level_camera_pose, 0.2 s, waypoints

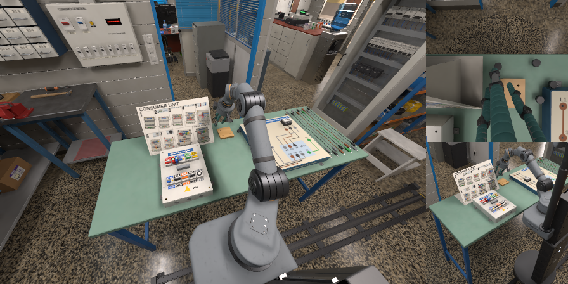R 36 647 792, -22 92 32, 53 -17 83, 50. Base. Camera 736, 0 73 68, 100 0 0
R509662448478592532553483583050 B500500500

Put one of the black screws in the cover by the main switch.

R507665455478591534549480585050 B500501500
